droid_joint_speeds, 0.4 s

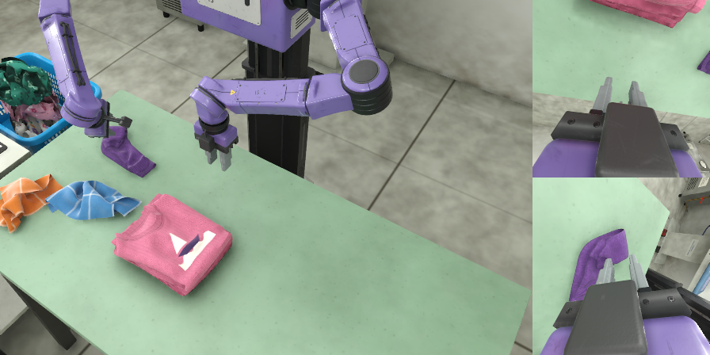R joints 88 29 57 84 -41 -108 142, 420 -224 874, -48 -31 -82, -69 -44 57, 30. L joints 81 50 77 121 -78 -91 101, 391 145 922, 0 0 -100, 0 -100 0, 32. Torso joints 841. Base. Camera 1020 705 1835, -54 -36 -76, -55 84 0

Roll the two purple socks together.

[0.06, 0.58, 0.10, 0.69, -0.73, 0.56, 0.00, 0.64, 0.01, 0.00, 0.00, 0.01, 0.01, -0.01, 0.00, 0.66, -0.004, 0.000, 0.000, 0.000]
